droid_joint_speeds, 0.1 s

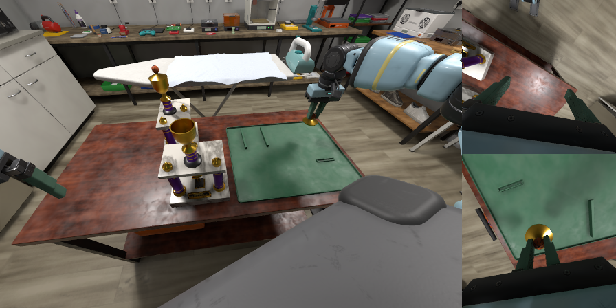R joints 140 67 -117 71 99 -82 24, 537 -566 145, 1 -1 -100, 37 93 -1, 20. L joints 128 54 -79 111 -81 103 -122, 477 265 245, 0 0 -100, 0 100 0, 110. Torso joints 339. Base. Head -26 49. Camera 206 -34 516, 59 -28 -76, -44 -90 0

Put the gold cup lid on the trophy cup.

[0.20, 0.00, 0.12, 0.69, -0.06, -0.21, 0.69, 0.86, -0.02, 0.00, -0.01, 0.01, -0.01, -0.01, 0.00, 0.00, 0.008, 0.000, 0.000, 0.00, 0.00, 0.00]
